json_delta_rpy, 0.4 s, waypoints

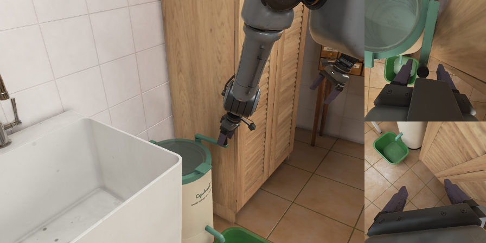R 507 -199 787, 21 41 -89, 96 11 28, 94. L 529 226 616, 26 23 -94, 66 -75 0, 64. Base. Camera -609 546 1333, 88 -10 -46, -15 -99 -8

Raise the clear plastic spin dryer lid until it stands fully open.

{"right": {"position": {"x": 0.0, "y": -1.0, "z": -0.1}}, "left": {"position": {"x": -29.4, "y": -6.1, "z": 54.1}, "rotation": {"roll": 7.3, "pitch": 3.4, "yaw": -10.9}}, "base": {"forward": -0.1, "left": 0.1, "turn_left": 0.0}}
